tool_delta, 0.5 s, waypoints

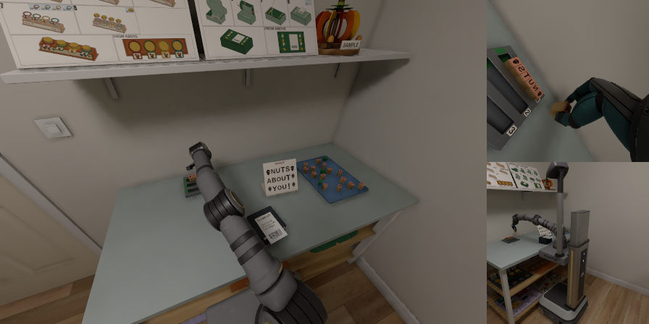R -174 557 686, 27 95 17, -34 -7 94, 10, tips 13 24 105, 13 56 105, 5 37 53. Base. Camera 677, 0 61 79, 100 0 0

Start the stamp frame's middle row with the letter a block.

R499500500500500500490t500509497i501491497m500500500 B500518500
